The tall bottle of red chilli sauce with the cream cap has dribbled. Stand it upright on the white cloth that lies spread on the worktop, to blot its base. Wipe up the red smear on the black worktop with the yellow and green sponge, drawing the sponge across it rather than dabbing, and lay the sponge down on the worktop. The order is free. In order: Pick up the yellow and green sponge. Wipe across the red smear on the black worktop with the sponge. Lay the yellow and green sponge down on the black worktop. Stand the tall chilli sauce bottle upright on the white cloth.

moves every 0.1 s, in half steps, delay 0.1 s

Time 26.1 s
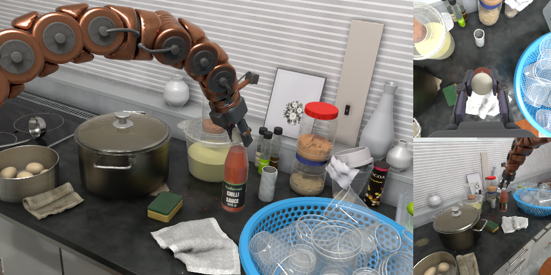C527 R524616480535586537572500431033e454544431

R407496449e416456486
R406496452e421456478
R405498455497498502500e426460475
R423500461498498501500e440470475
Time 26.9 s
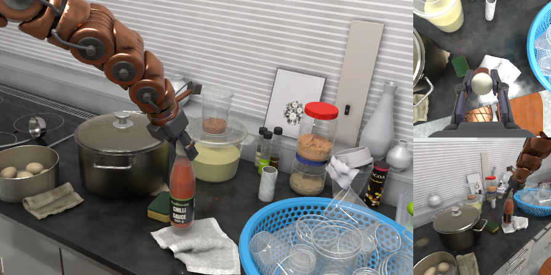C527 R493620465534586537573500432033e426531422

R497540499
R500530500
R499522498
R499510498
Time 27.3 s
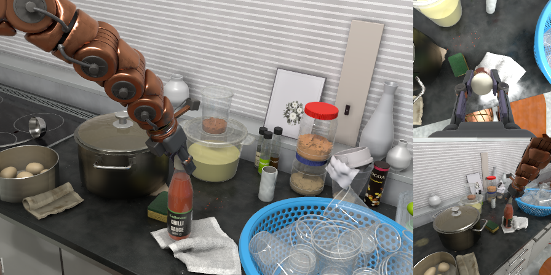C527 R493628464534587537573500432033e429534422

hold
R500500500
R500500500
hold
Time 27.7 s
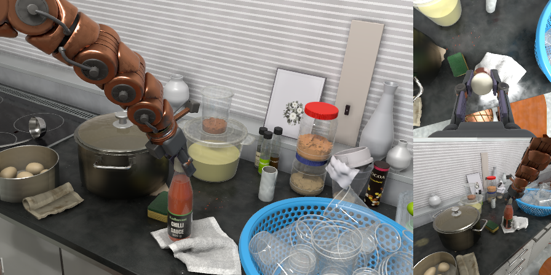C527 R493629464534587537573500432033e430535422

R500502500500500500534
hold
R500500500
hold
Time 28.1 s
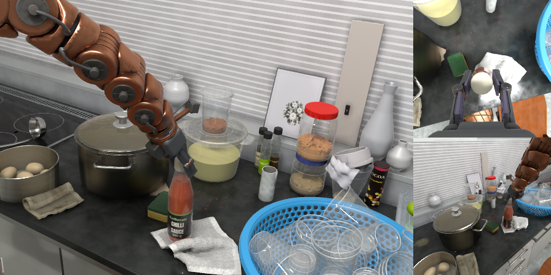C527 R493629464534587537573500432040e430535422

hold
hold
hold
hold
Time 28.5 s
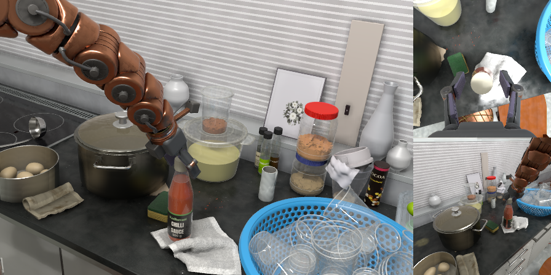C527 R493629464534587537573500432067e430535422

R499496498
R494486494
R488470486498500501504
R480452477495500503500
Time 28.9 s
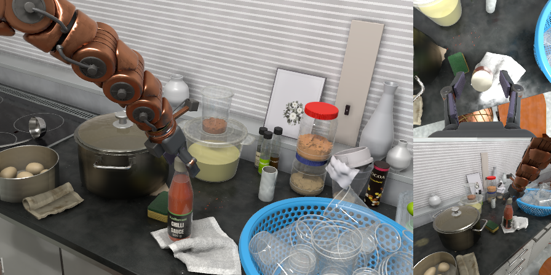C527 R492627464534587537573500432067e429534422

R472440467492498507510
R469432465490500510500
R468432463487500514506
R473444472488500511500
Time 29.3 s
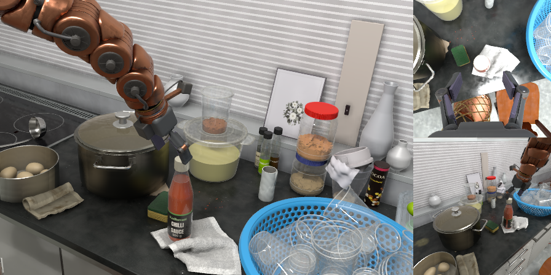C527 R486614457530590532573500432078e419528421

R480460477492500509500
R489478488
hold
hold
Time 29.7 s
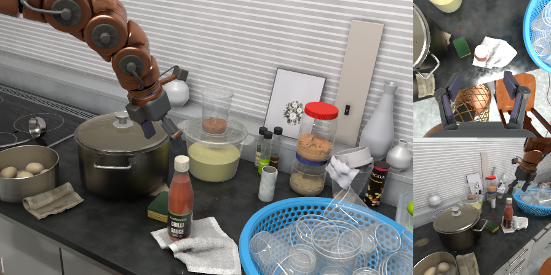C527 R482607453526593527573500432080e414523421

hold
hold
hold
hold
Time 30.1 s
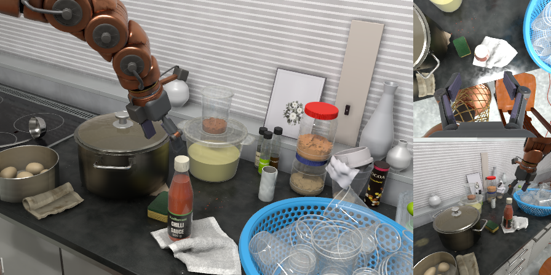C527 R482607453525593527573500432080e414523421

hold
hold
hold
hold
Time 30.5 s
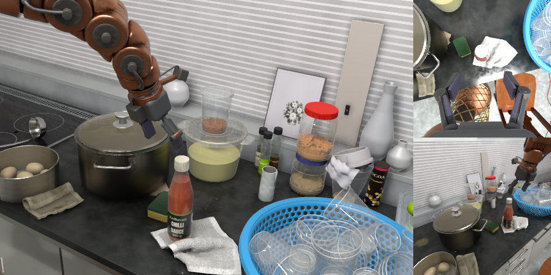C527 R482607453525593527573500432080e414523421

hold
hold
hold
hold
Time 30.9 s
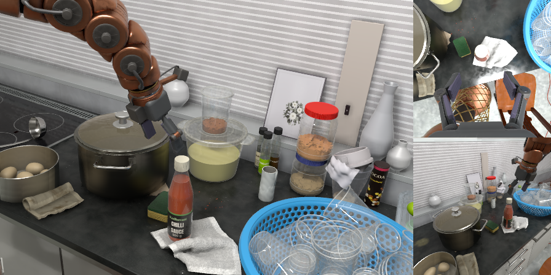C527 R482607453525593527573500432080e414523421

hold
hold
hold
hold
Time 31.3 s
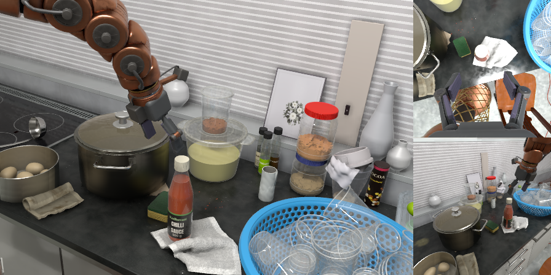C527 R482607453525593527573500432080e414523421

done
